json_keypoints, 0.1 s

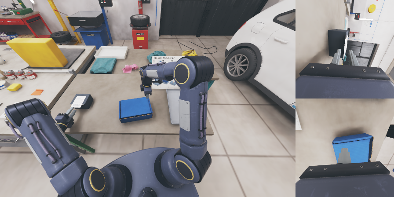R 516 -121 1018, -2 0 -100, -100 9 2, 0. L 562 437 960, 96 -24 -13, 13 -3 99, 26. Base. Camera 48 -16 1588, 61 -14 -78, -23 -97 0
{"right": {"points": [518.1, -121.4, 1137.9, 526.1, -122.2, 1017.8, 506.2, -120.4, 1018.1]}, "left": {"points": [446.3, 465.7, 976.2, 564.7, 436.2, 983.0, 558.8, 437.8, 937.4]}, "base": [0.0, 0.0, 0.000]}

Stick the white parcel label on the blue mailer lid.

{"right": {"points": [518.0, -121.7, 1137.9, 526.0, -122.5, 1017.7, 506.1, -120.6, 1018.1]}, "left": {"points": [465.7, 459.6, 972.6, 584.2, 430.4, 979.1, 578.2, 432.0, 933.6]}}
